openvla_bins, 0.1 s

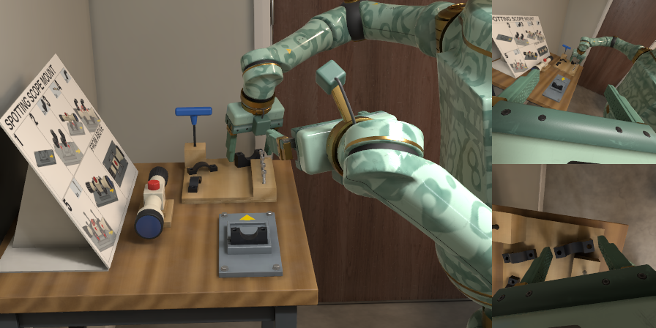R 8 -26 1746, -11 77 63, 92 -16 35, 77. L 91 -43 1016, -22 -19 96, 96 -20 18, 110. Base. Camera 666, -1 -93 -37

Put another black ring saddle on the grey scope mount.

128 129 128 128 128 128 179 128 128 128 128 128 128 255 128 128 128
